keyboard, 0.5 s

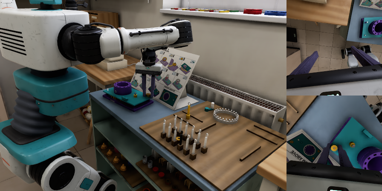R 33 461 1036, 0 100 0, -97 0 26, 31. L -389 229 1255, 0 100 0, 79 0 -61, 128. Base. Camera 1236, 1 41 91, 100 -1 0

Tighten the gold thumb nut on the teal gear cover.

R> e1 x18
